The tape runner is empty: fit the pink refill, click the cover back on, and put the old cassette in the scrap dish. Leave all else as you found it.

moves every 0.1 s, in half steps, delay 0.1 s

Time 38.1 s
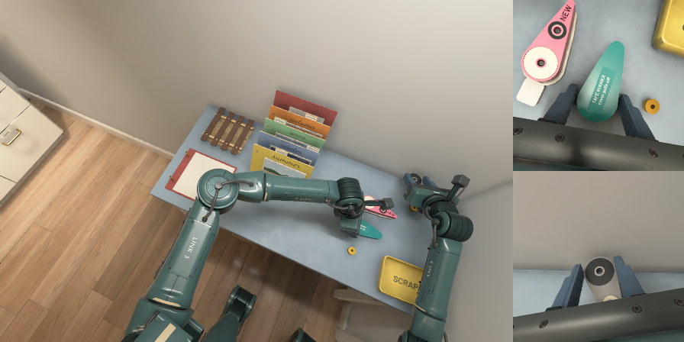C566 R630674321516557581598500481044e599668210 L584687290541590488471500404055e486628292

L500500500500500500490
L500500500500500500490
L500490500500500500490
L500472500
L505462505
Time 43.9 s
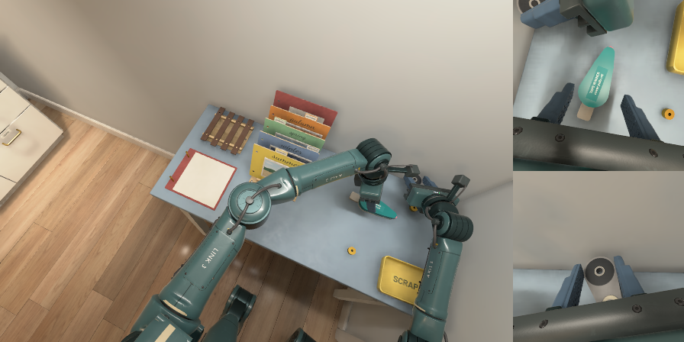C566 R630674321516557581598500481044e599668210 L593668306540590485464500407068e501624285

L471440497
L483462497498498500500
L494484499
hold
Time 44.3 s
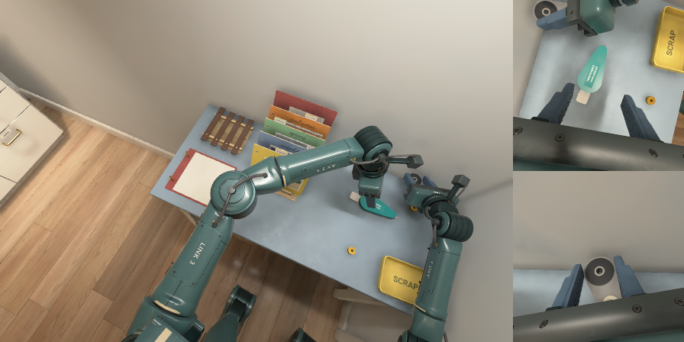C566 R630674321516557581598500481044e599668210 L588659305541590485465500406068e496619287

L500502500
hold
B500501499
B499504495
B498509489
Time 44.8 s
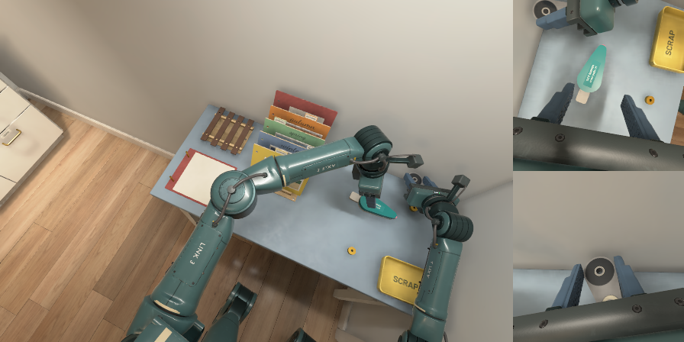C566 R630675321516557581598500480044e599668210 L589659305540590484465500406068e496619288

B498514482
B497518477
B496522472
B496526467
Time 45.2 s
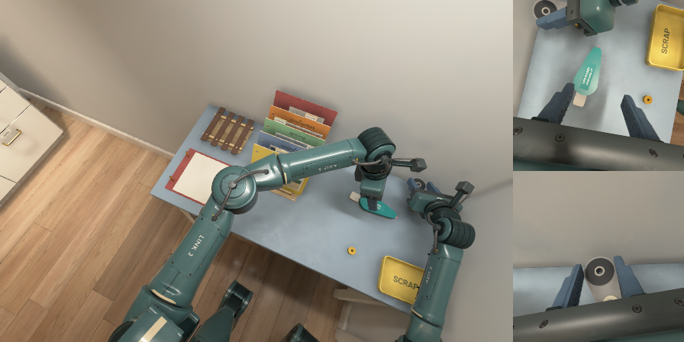C566 R633675315521557579596500474044e594668206 L590659302539590482458499409068e497619291

B496529463
B496532460
B495534457
B495535456
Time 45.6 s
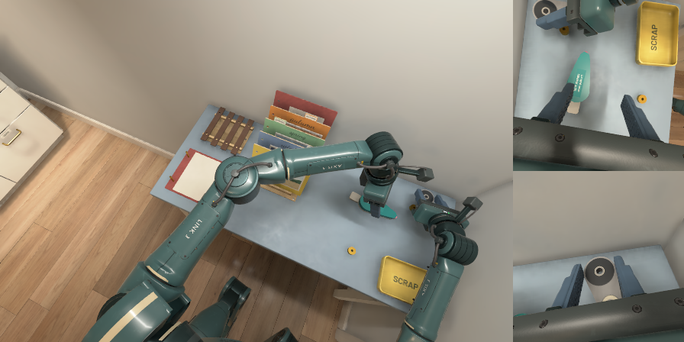C566 R636674305531557576593500462044e584668201 L592659296537590477448499415068e498619297

B495537454
B495537453
B495537453
B495536454
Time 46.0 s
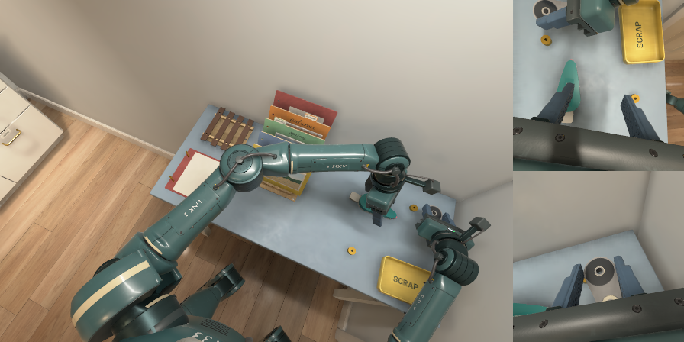C566 R638674291542557571586500449044e572668197 L593659290533590472436500423068e500619304

B495535456
B495533458
B495530461
B496527465
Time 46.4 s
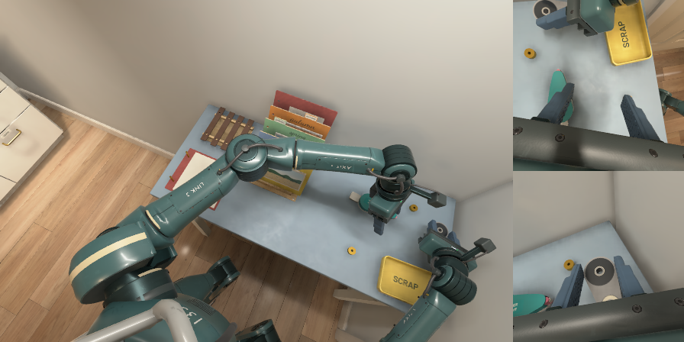C566 R638674280550557565579500439044e561668194 L594659284529590468427500432068e503619309

B496524469
B497521474
B497517479
B498512485
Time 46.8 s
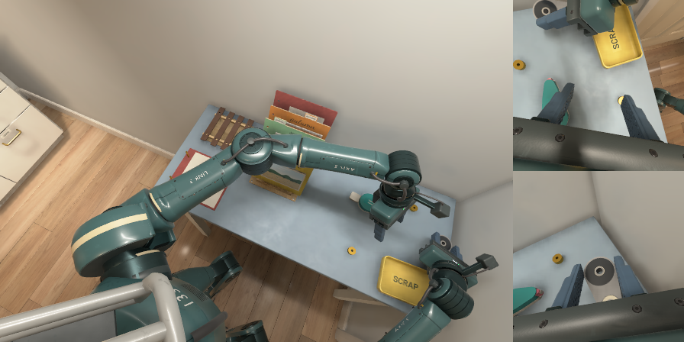C566 R637674272556557561574500432044e553668193 L593659280526590466421500438068e506619313

B499506491
hold
hold
hold
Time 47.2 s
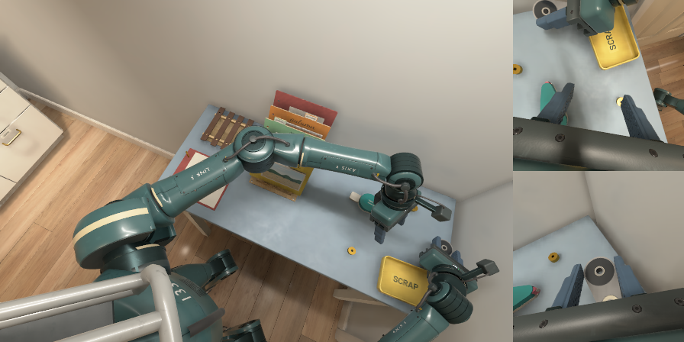C566 R638674270557557560572500431044e552668193 L594659279526590465420500440068e506619313

hold
R496496491500510500500e500506488
R490494481500520500500e500512478
R485494474500526500500e499514474
R482492471500532500500e501510473
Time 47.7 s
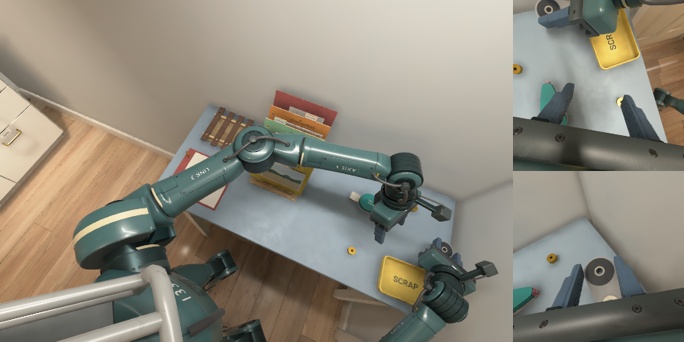C566 R636674268562557554565500424044e552670189 L594659279526590465420500440068e506619313

R482490467500534500500e513494461
R482490467500534500500e529470450
R482494467500534500500e535454449
R482500467500536500500e531448460
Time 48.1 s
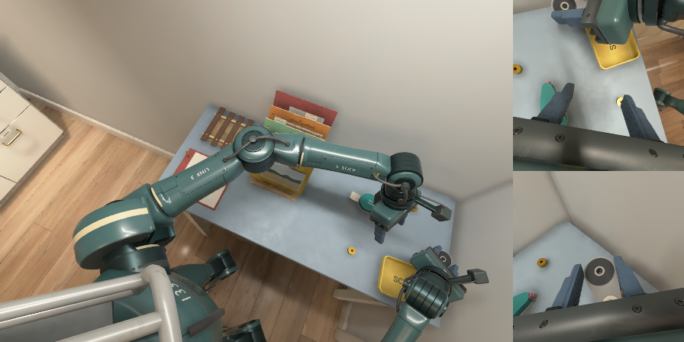C566 R632672261574557536544500410044e557665179 L594659279526590465420500440068e506620313

R484502466502536502500e526450475
R484504466502534502500e520456486
R481508465500534502500e513466495
R480508467500534500500e509474502
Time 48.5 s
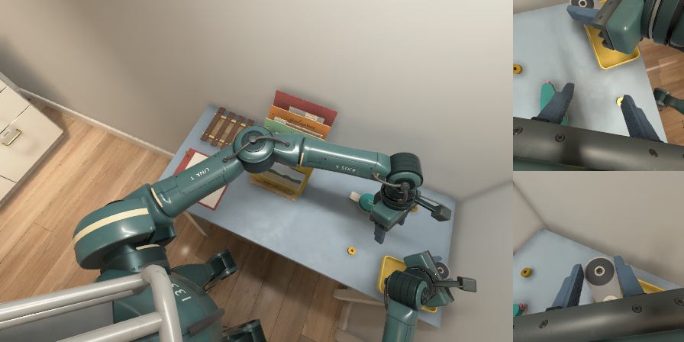C566 R628672254581557516519500402044e561656175 L594659279526590465420499440068e506619313

R482508467500534500500e508476509
R482508469500534500500e506478509
R483508475500528500500e505482513
R488508480500522500500e504484509
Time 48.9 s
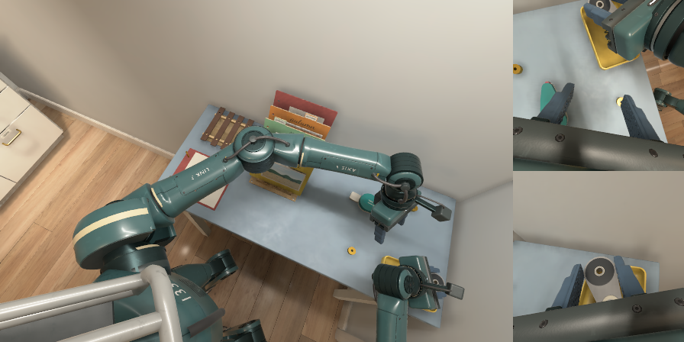C566 R623674247582557495494500400044e562651177 L594659279526590465420500440068e506619313

R494504489500512500500e503488506
hold
hold
hold
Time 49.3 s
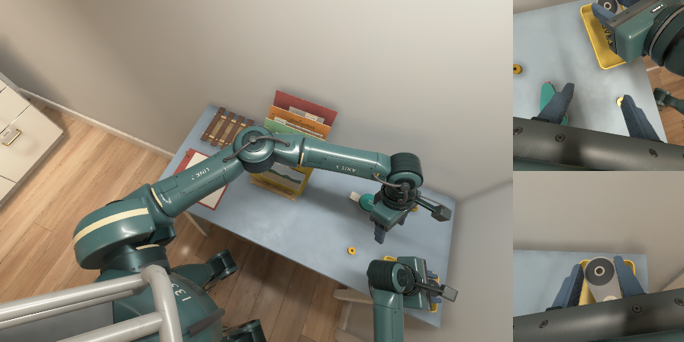C566 R622675245581557489486500401044e563650178 L594659279526590465420500440068e506619313

R493524503500500502500e501498504
R487546507e503490504
R491546504e503490504
R496534501e503488504
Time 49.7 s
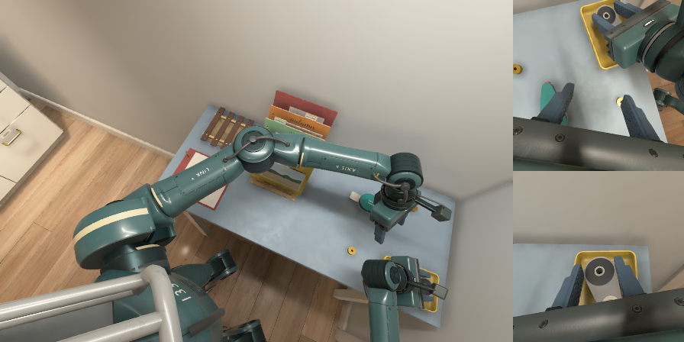C566 R620682246581558489486500401044e563648178 L594659279526590465420500440068e506619313

R500518500e502490502
hold
hold
hold
R500500500500502500513
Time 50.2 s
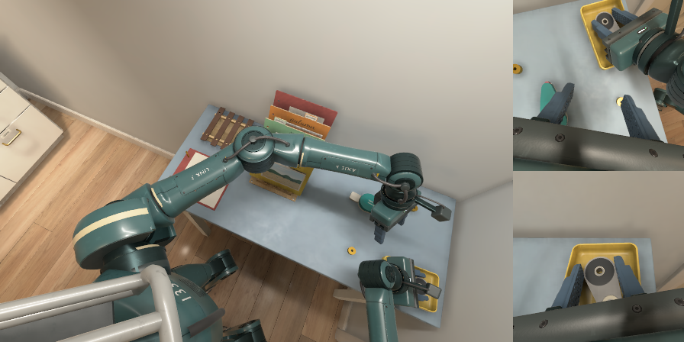C566 R620685246581558489486500401044e563647178 L594659279526590465420500440068e506619313

hold
R500500500500500500500
hold
R500492500
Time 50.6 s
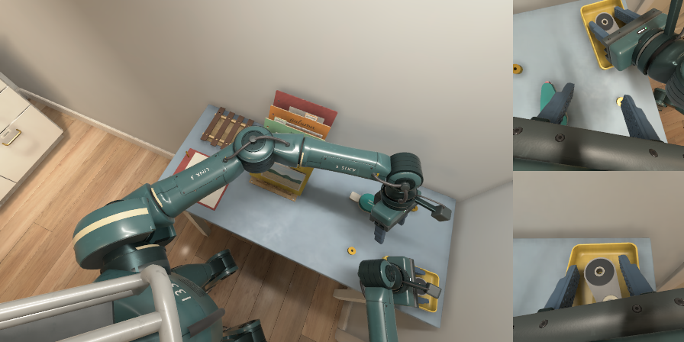C566 R620685245581558488486500401057e563647178 L594659279526590465420500440068e506619313

R500474500e506472499
R500458500e508456499
R498452498e508452499
R497446496500500500500e507450493
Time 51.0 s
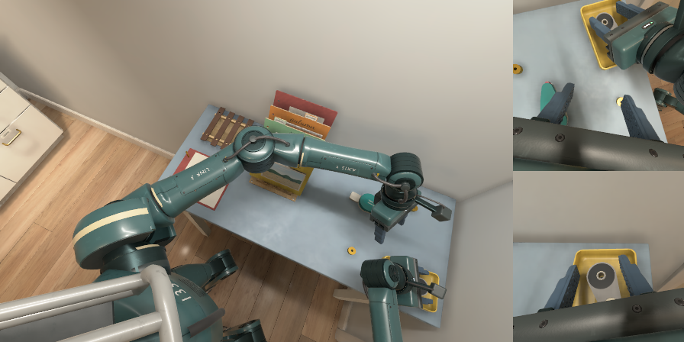C566 R620678246581558488486500401057e565639178 L594659279526590465420500440068e506619314

R495432497
R495430497500498500500
R496442499
R498464498
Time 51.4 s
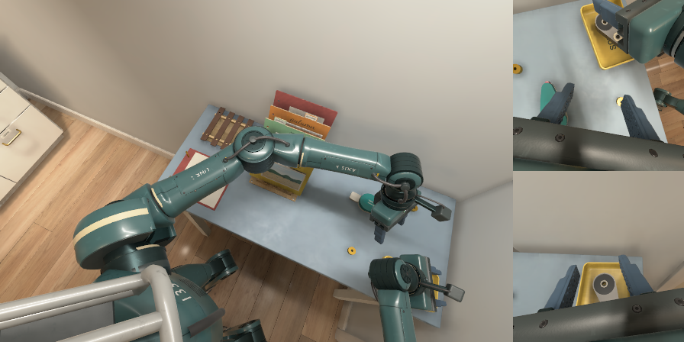C566 R619664245581558490487500401057e566631177 L594659279526590465420500440068e506620313

R498484500500500498500
hold
R500502500
hold
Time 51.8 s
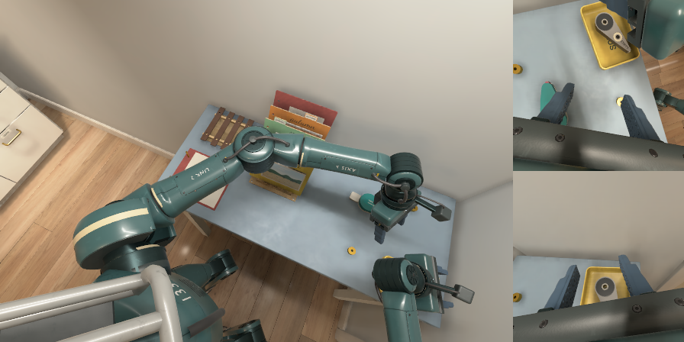C566 R619661245581557490487500401057e566631176 L594659279526590465420500440068e506620313

hold
hold
hold
hold
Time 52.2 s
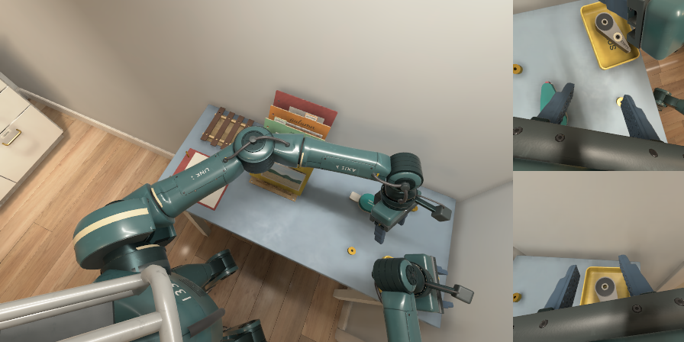C566 R619661245581557490487500401057e566631176 L594659279526590465420500440068e506620313

hold
hold
hold
hold
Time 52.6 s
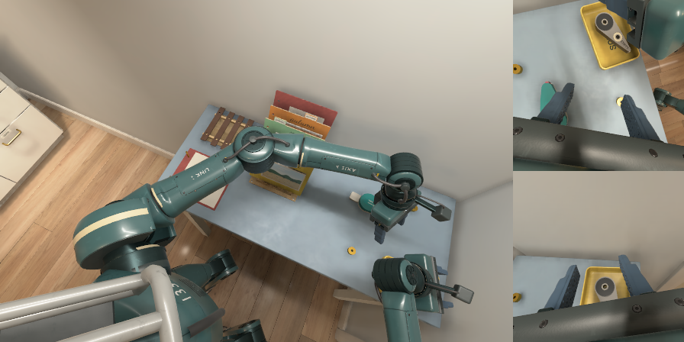C566 R619661245581557490487500401057e566631176 L594659279526590465420500440068e506620313

done
